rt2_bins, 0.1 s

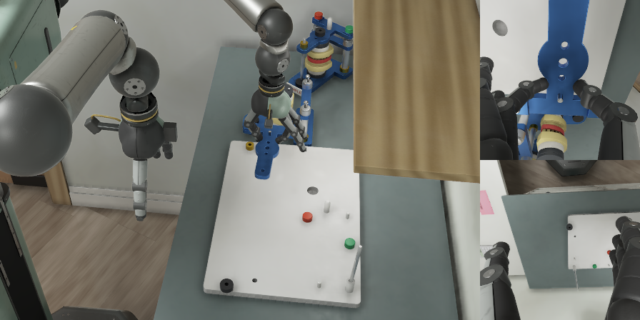R 351 -134 378, 0 0 -100, 0 100 0, 126, tips 0 -75 145, 23 74 147, 0 74 147, -23 74 147. L 549 264 135, 0 0 -100, -100 8 0, 29, tips 0 26 144, 23 -84 143, 0 -21 146, -23 -81 144. Base. Camera 585 -939 1223, -6 72 -70, 100 9 0

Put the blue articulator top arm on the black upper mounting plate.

0 128 128 128 128 128 128 0 128 128 128 128 128 128 128 128 128 128 128 128 131 139 138 128 129 101 226 128 128 128 128 128 128 128 128 128 128 128 128 128 128 128
